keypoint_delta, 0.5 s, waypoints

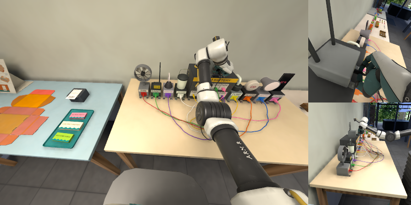R 400 358 573, 3 93 38, 100 1 -10, 0, tips 16 36 105, 19 57 108, 7 45 63, -10 43 56, -22 41 51. Base. Camera 583, 0 74 68, 100 1 0

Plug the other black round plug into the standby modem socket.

R501500503490501500507501499t500494500i499506500m500500500r500500500l501499501 B500500500
